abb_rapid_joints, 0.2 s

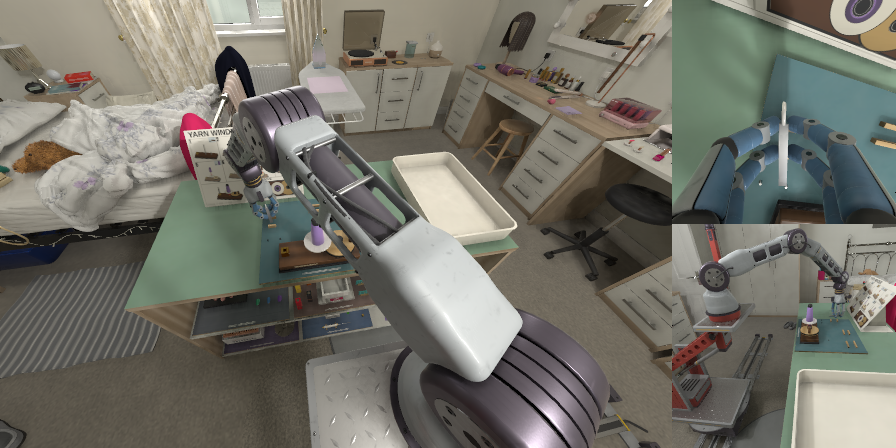R joints -29 68 60 -7 52 106, 890 329 833, 4 -8 -100, 29 -95 9, 5, tips 18 -10 147, 18 11 146, -18 9 146, -18 -12 146. Torso joints 488. Base. Head -10 49. Camera 248 176 1456, 65 -11 -75, -17 -98 0
MoveAbsJ [-28.8,68.4,60.2,-6.9,51.8,106.0], vmax, fine, tool0;
g_MoveTo 4.9;
Set_thumb [18.4,-10.2,146.5];
Set_index [18.4,10.8,146.4];
Set_middle [-18.4,9.3,146.0];
Set_ring [-18.4,-12.0,145.7];
Set_torso [487.8];
Set_base [0.0,0.0,0.0];
Set_head [-10.1,49.0];

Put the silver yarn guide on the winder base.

MoveAbsJ [-31.6,68.7,58.6,-15.3,54.7,93.7], vmax, fine, tool0;
g_MoveTo 0.0;
Set_thumb [18.4,-0.3,142.5];
Set_index [18.4,-3.2,140.4];
Set_middle [-18.4,-0.9,141.7];
Set_ring [-18.4,-1.1,141.6];
Set_base [0.0,-0.1,0.0];
Set_head [-10.1,49.1];
